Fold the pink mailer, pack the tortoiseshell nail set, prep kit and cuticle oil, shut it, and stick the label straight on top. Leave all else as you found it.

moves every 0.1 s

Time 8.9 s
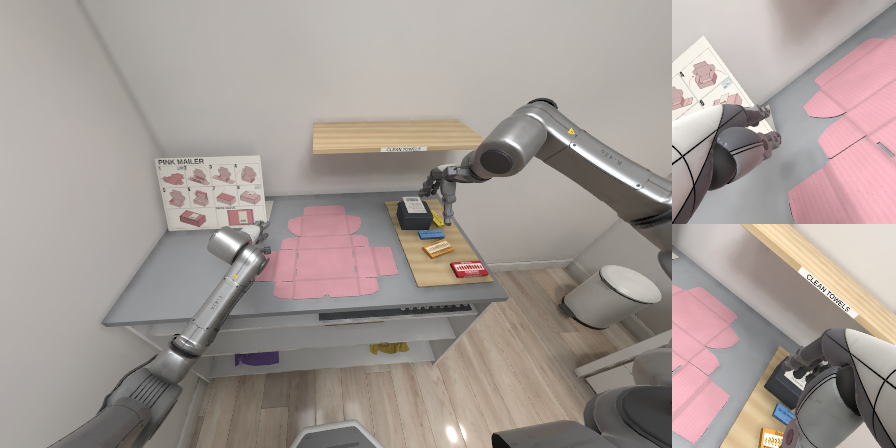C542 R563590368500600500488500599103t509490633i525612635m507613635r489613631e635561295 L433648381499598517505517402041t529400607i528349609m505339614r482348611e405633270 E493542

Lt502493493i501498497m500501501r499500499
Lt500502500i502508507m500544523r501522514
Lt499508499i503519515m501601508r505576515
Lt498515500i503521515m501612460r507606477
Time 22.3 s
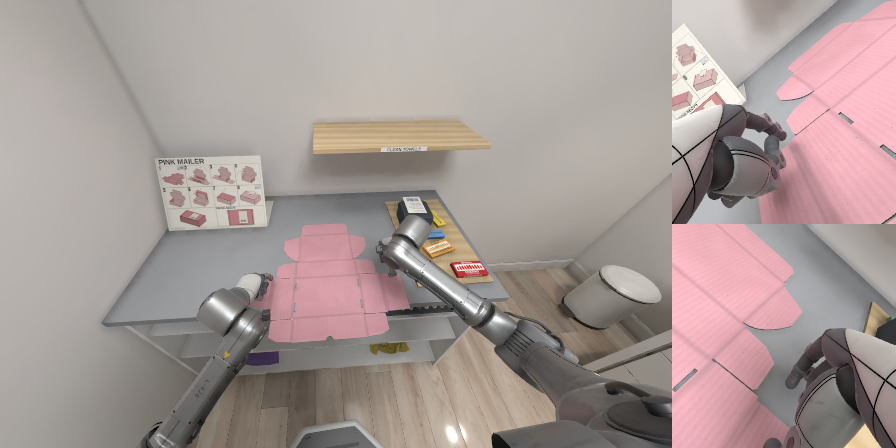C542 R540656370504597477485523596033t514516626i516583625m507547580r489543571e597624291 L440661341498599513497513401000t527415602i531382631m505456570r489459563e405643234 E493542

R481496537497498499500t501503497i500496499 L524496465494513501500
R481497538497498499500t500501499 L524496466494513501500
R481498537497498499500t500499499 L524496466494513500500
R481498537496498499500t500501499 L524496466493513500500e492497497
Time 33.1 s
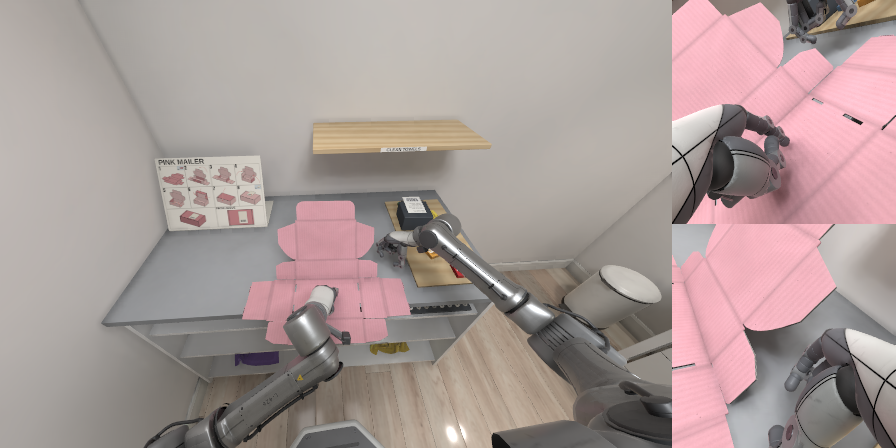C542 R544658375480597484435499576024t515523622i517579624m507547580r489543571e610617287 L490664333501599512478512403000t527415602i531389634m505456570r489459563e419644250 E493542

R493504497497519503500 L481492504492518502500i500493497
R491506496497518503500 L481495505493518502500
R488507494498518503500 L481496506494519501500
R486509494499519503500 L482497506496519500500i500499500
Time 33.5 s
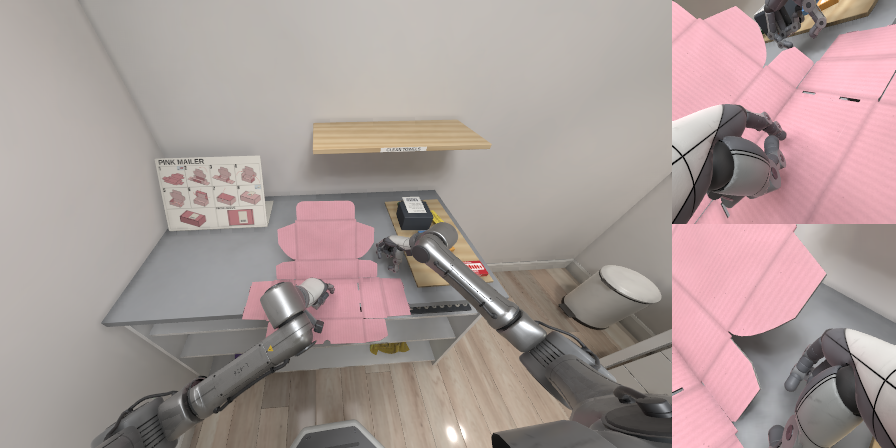C542 R540660374472595486457501590024t515523622i517579624m507547580r489543571e606624281 L483662335499600501453501412000t527415602i531382631m505456570r489459563e405638260 E493542

R484509494499519503500 L482498507497519500500
R488507494499514502500 L483499507498520500500
R494503496 L484499508499520499500
R498500499500502500500 L485500508500520498500
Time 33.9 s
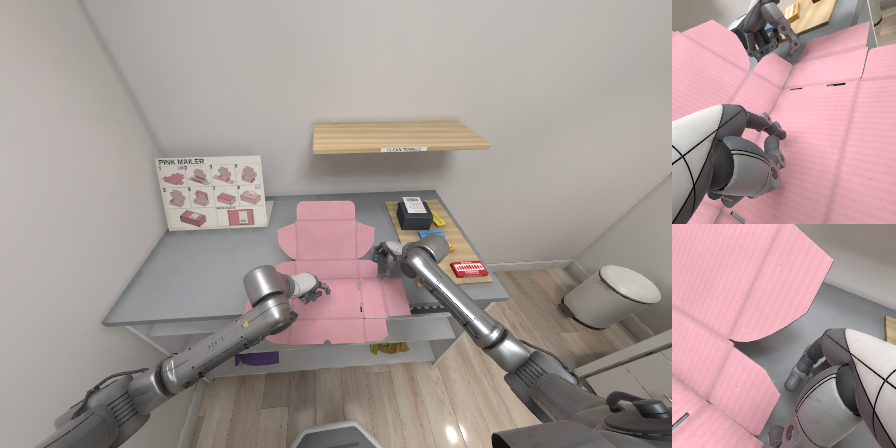C542 R536663373467594491476501597024t515523622i517579624m507547580r489543571e599631276 L477662338499600499432498426000t527415602i531381631m505456570r489459563e393629267 E493542

L486501509500519498500
L487501509500519499500
L488501509501520499500
L489501509501520498500
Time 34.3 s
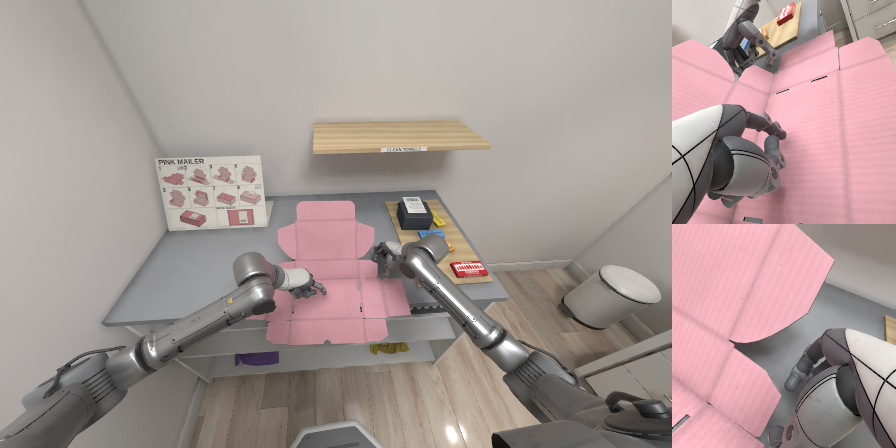C542 R535663373467594491476501597024t515523622i517579624m507547580r489543571e599631275 L472662342500600499415499448000t527415602i531381631m505456570r489459563e383619274 E493542

L489501509501519498500
L490503509500519498500
L491506509500519498500
L494510507500515499500
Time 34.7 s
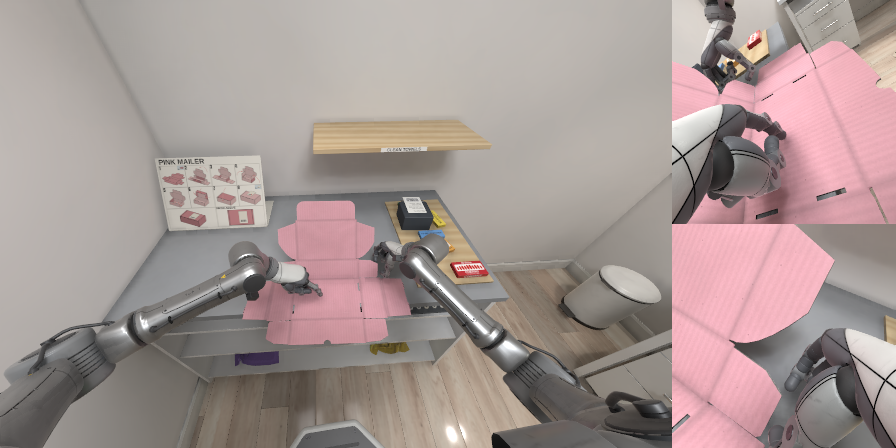C542 R535663373467594491476501597024t515523622i517579624m507547580r489543571e599631275 L467664346503600500403502477000t527415602i531381631m505456570r489459563e380610281 E493542

L497514504500508499500
L499512500
L500507498
hold
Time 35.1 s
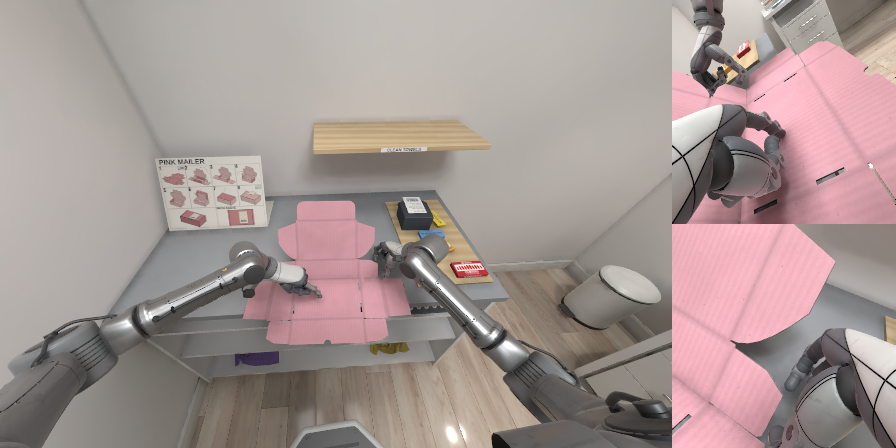C542 R536663373467594491476501597024t515523622i517579624m507547580r489543571e599631276 L466667348505600500401505485000t527415602i531379630m505456570r489459563e380609283 E493542

Li500503501
hold
Li500504502
L500505498
R501499500
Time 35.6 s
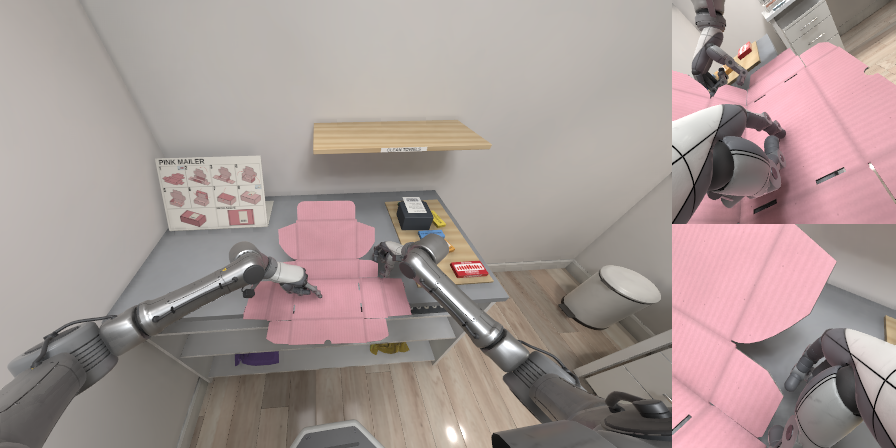C542 R535663373467594491476501597024t515523622i517579624m507547580r489543571e599631276 L466667348506600500401506484000t527415602i531379630m505456570r489459563e380609283 E493542

Li499505502
hold
hold
R496496485500503500500 Li499506502
R491492470500505500500
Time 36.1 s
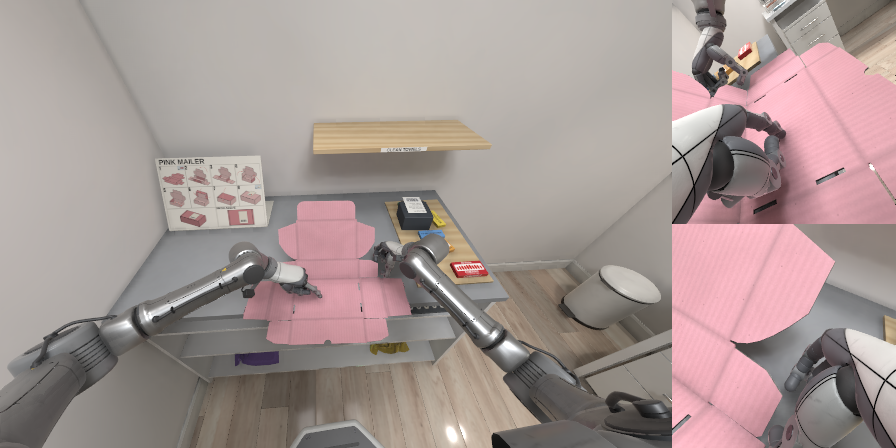C542 R535662371467594492478501597024t515523622i517579624m507547580r489543571e599632274 L467667348506600500401506485000t527415602i531380631m505456570r489459563e380609282 E493542

R489488463500506500500e492515471 Li499506502
R490485464500506499500
R485486467500507497500
R477489470501508494500 Li500507503
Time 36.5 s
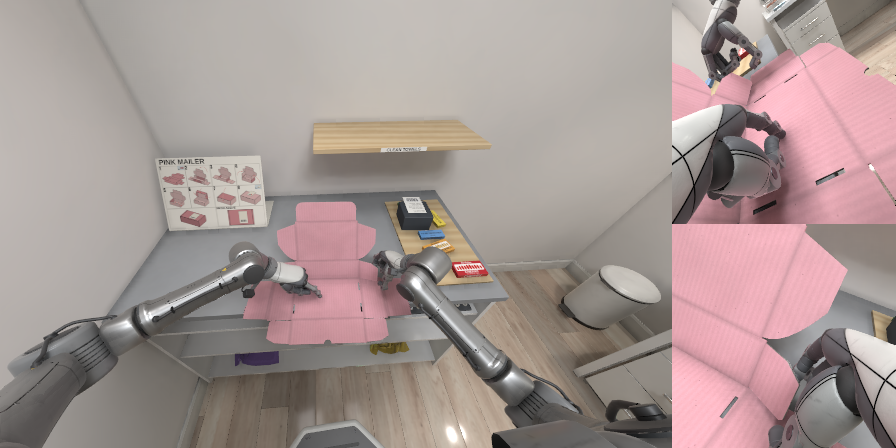C542 R530657357468595495487500599024t515523622i517580624m507547580r489543571e595638263 L467667348506600500401506484000t527415602i531380630m505456570r489459563e380609283 E493542

R469492478503509490500i500498499
R464495485505509487500
R461500495508506485500
R461505503510503485500 Li499507502
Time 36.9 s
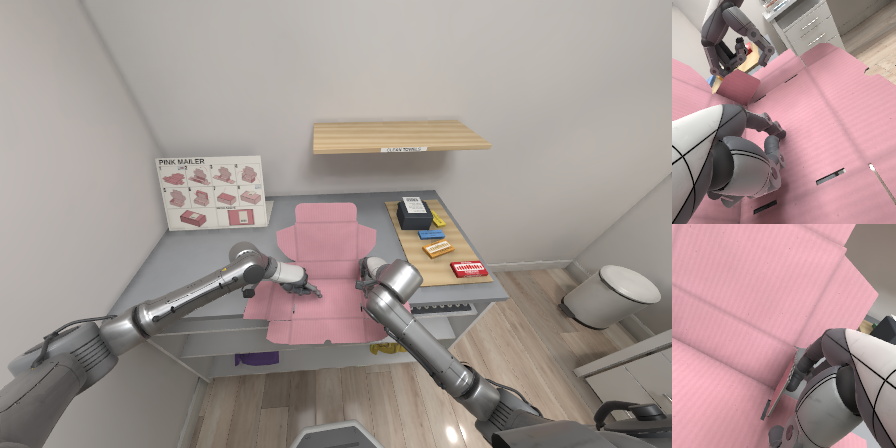C542 R518655352484598506499494600024t515523622i517579623m507547580r489543571e580643263 L467667348506600500401506484000t527415602i531380631m505456570r489459563e380609283 E493542

R464512511511501486500i500499500 L500505498500500504500
R470516514512501489500 Li499508503
R482512510508500493500
Li499509503
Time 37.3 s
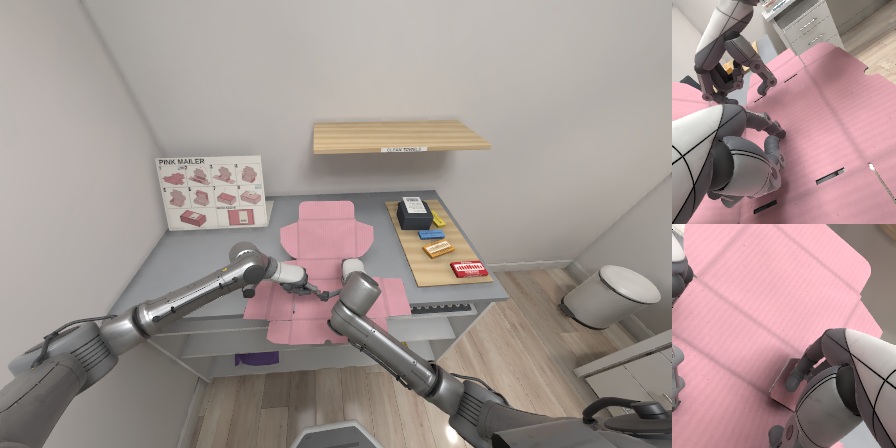C542 R507660357500598520499480598023t515523622i517578623m507547580r489543571e570644267 L467667348506600500401506485000t527415602i531380631m505456570r489459563e381609283 E493542

hold
Li499510503
Ri499501501
hold
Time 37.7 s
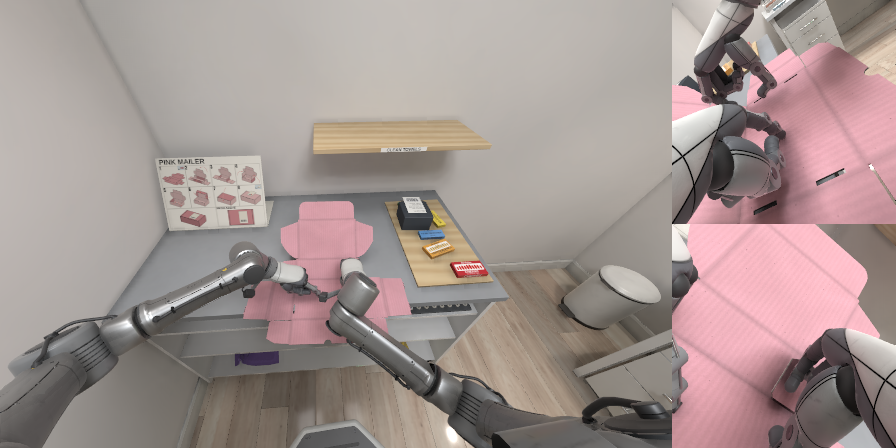C542 R506661357500598520498480598023t515523622i517578623m507547580r489543571e569644267 L467667348506600500401506485000t527415602i531380631m505456570r489459563e380609283 E493542

R500500500
Li499510503
R501500501i500501500
R501500500
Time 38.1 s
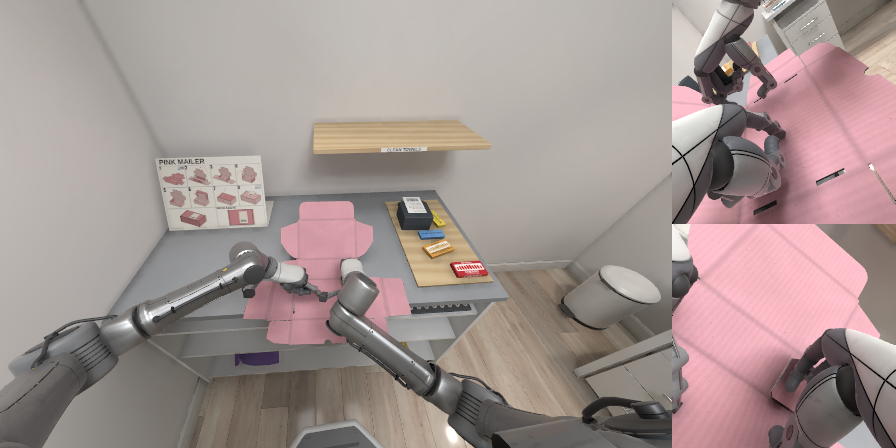C542 R506661357500598520498480598023t515523622i517578624m507547580r489543571e569644267 L467667348506600500401506485000t527415602i531380630m505456570r489459563e380609283 E493542

Li499511504
hold
R507495495499500502500i500501500
R520486487497499506500e521498491
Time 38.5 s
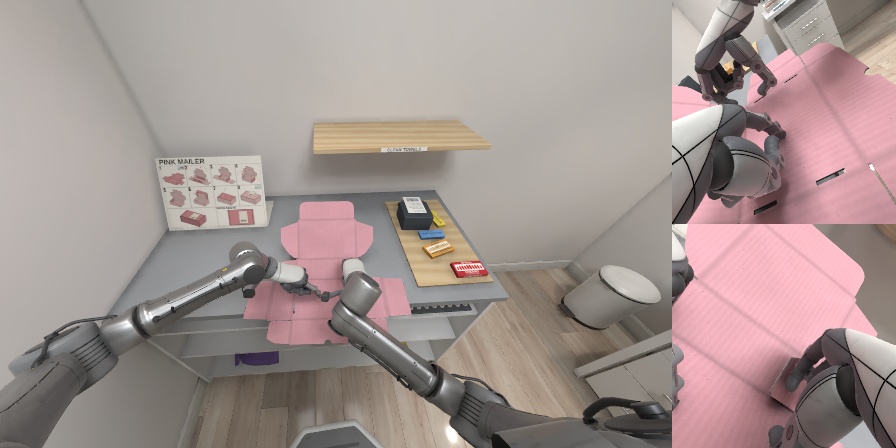C542 R508659356498598519499481598024t515523622i517579624m507547580r489543571e570644266 L467667348506600500401506485000t527415602i531380631m505456570r489459563e381609283 E493542

R529485477497497507500
R531492469500495504500 Li499512504
R522501462504494500500i500499500
R507506456507493498500
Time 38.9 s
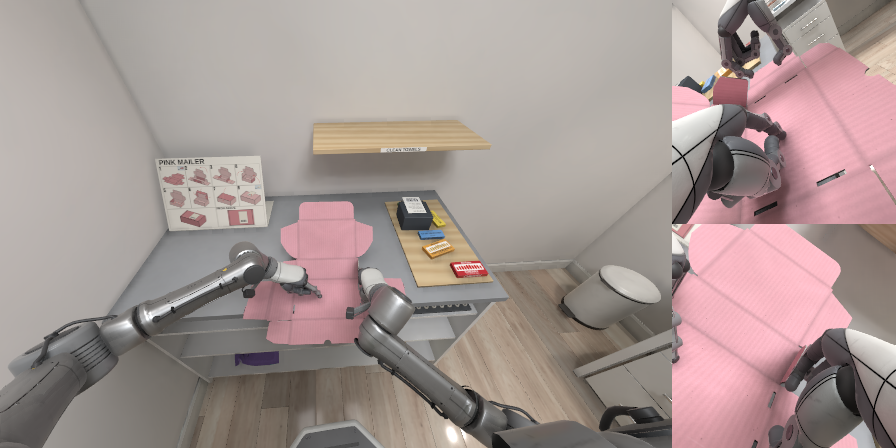C542 R518657343493597521492478597024t515523622i517579624m507547580r489543571e583644254 L467667348506600500401506484000t527415602i531381631m505456570r489459563e380609283 E493542

R490509453507493498500e513500456
R477509454507494499500e499502460
R470508458507496499500e489504464
R467508459507497499500e483504465
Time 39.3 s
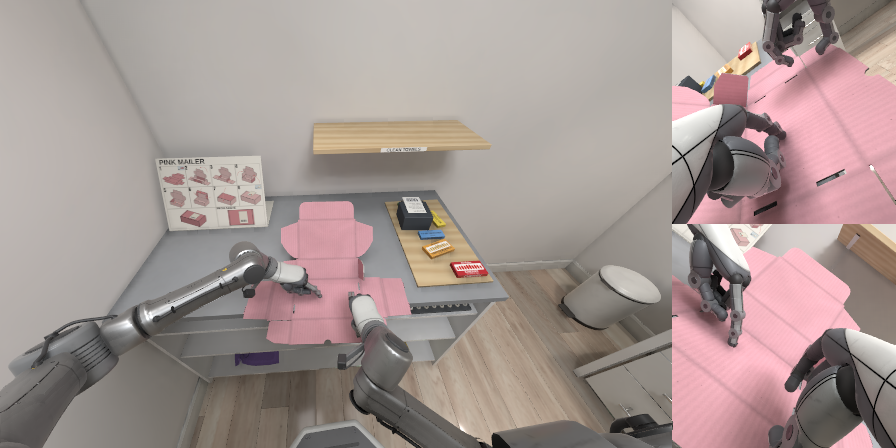C542 R509660325493595531485468594023t515523622i517579624m507547580r489543571e584644237 L467667348506600500401506484000t527415602i531381631m505456570r489459563e380609283 E493542

R468510464506498499500e484502470
R472516472505498500500e486501478
R480516483
R491510493501499500500
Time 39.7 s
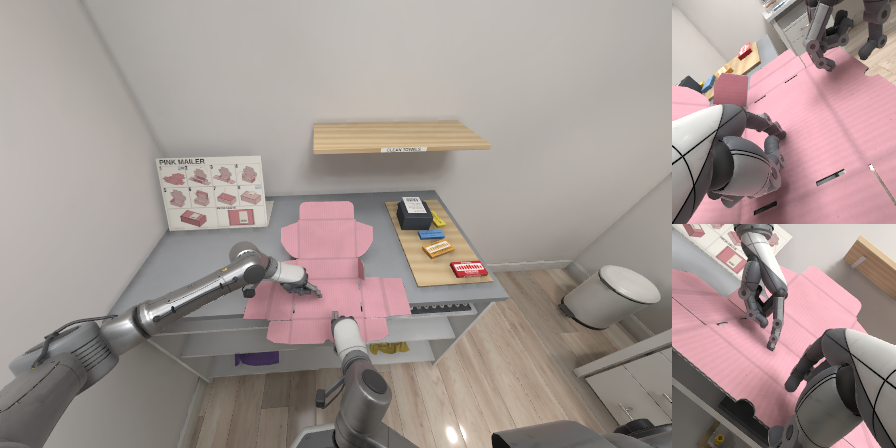C542 R499666316493593536483463591023t515523622i517579624m507547580r489543571e578645227 L467667348506600500401506484000t527415602i531381631m505456570r489459563e381609283 E493542

hold
Li499512503
hold
R501504500
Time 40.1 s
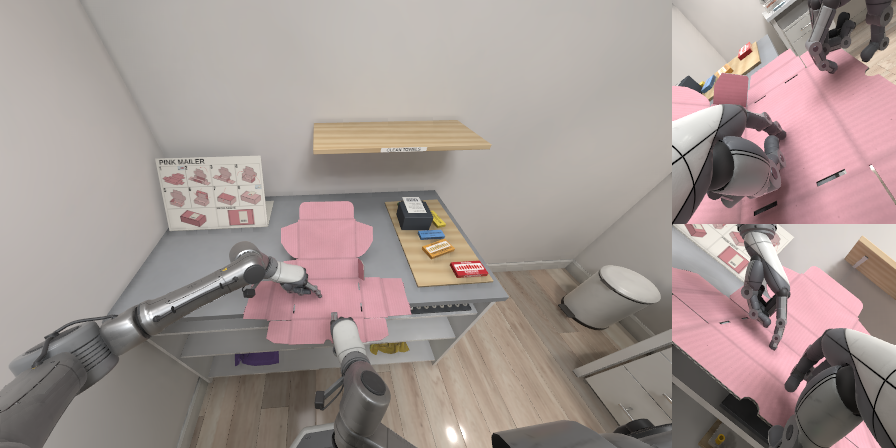C542 R498666316493593536482463591023t515523622i517579624m507547580r489543571e578645226 L467667348506600500401506484000t527415602i531381631m505456570r489459563e380609283 E493542

R501512501
R501513505
R501507511
R500495514497500500500
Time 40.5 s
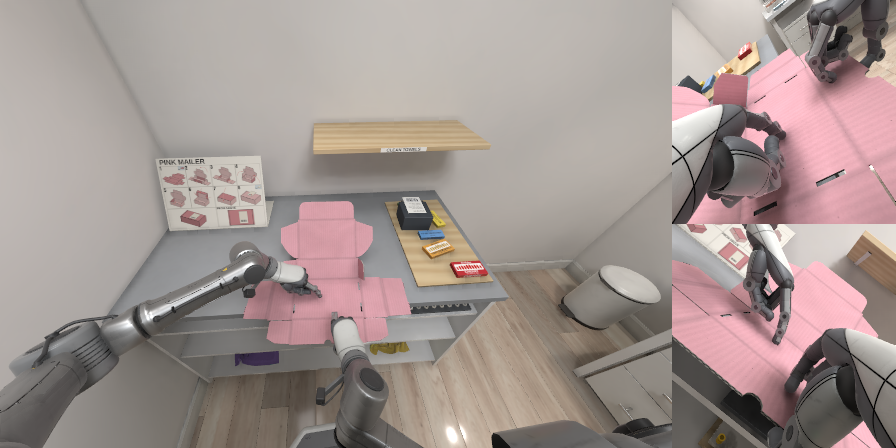C542 R499670319493593536482463591024t515521623i517577622m507547580r489543571e578645228 L467667349506600500401506484000t527415602i530382631m505456570r489459563e380609283 E493542

R500482514493501499500e489505523
R500473515489500498500i499502501 Li501512504
R499470518486500497500i500501500
R499474523484500496500t501504499e476504552
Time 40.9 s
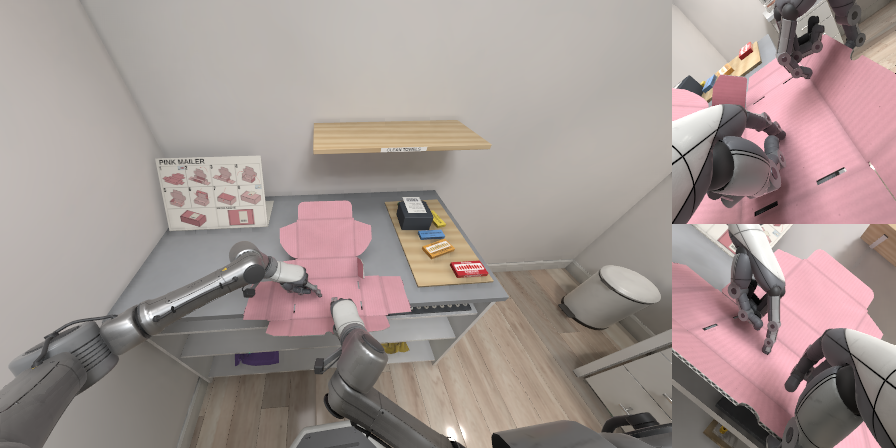C542 R499661325496598521482479596029t514518623i517579624m507547580r489543571e573647238 L467667349506600500401506484000t527415602i530381631m505456570r489459563e380609283 E493542

R498479528484500496500t501506499e482499566 Li501512504
R498485533485499497500t501508499e490493569
R499492536488500498500t502509499e496489564
R500500536492500498500t502510498e498489549
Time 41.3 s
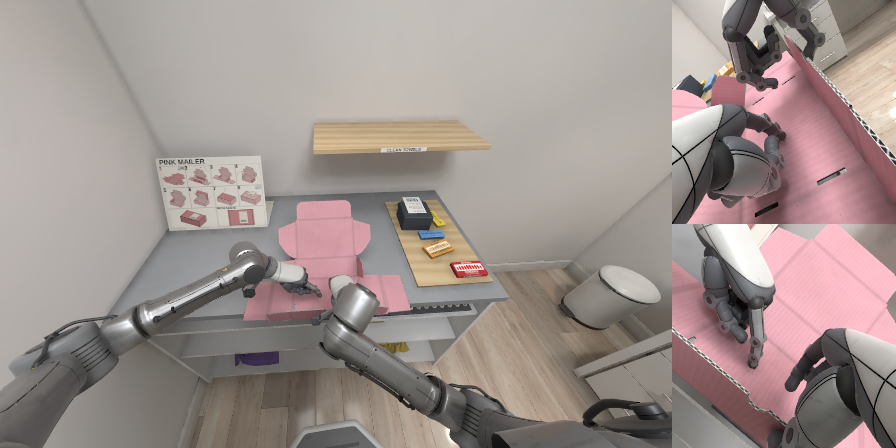C542 R498657337499600502481498598027t515520622i517579624m507547580r489543571e569645263 L467667349506600500402506484000t527415602i530382631m505456570r489459563e381609283 E493542

R500509534496500499500e498492532 Li502511503
R500510526t502508499
R501506514500500500500t501508499
Rt501508499
